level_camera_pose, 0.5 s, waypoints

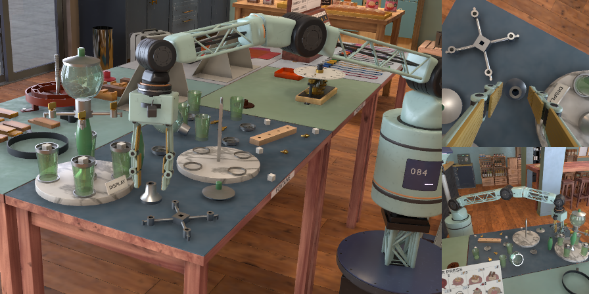R -157 675 1493, -1 99 -14, -99 0 11, 62. Camera 738, 2 36 93, 100 -5 0
R461669623499599486401500511062

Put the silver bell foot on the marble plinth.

R461670623498599486401500511062
